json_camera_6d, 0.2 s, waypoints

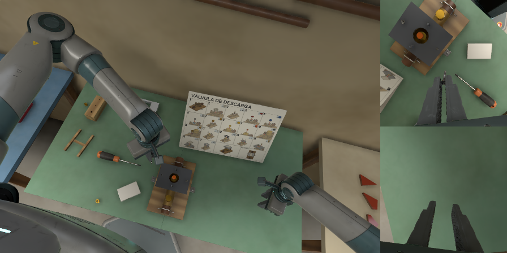R 288 292 885, -10 45 89, 48 -76 43, 31. L -143 111 835, -10 44 89, -83 46 -32, 8. Base. Camera 1037, 10 -44 -89
{"right": {"position": [0.288, 0.292, 0.885], "rotation": [-0.874, -0.465, 0.140, 0.476, -0.765, 0.434], "gripper": 0.031}, "left": {"position": [-0.143, 0.111, 0.835], "rotation": [0.554, 0.770, -0.317, -0.826, 0.462, -0.322], "gripper": 0.008}, "base": [0.000, 0.000, 0.000]}

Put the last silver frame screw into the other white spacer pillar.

{"right": {"position": [0.288, 0.292, 0.885], "rotation": [-0.874, -0.465, 0.141, 0.476, -0.765, 0.433], "gripper": 0.031}, "left": {"position": [-0.107, 0.144, 0.818], "rotation": [0.637, 0.717, -0.281, -0.764, 0.539, -0.355], "gripper": 0.000}, "base": [0.000, 0.000, 0.000]}
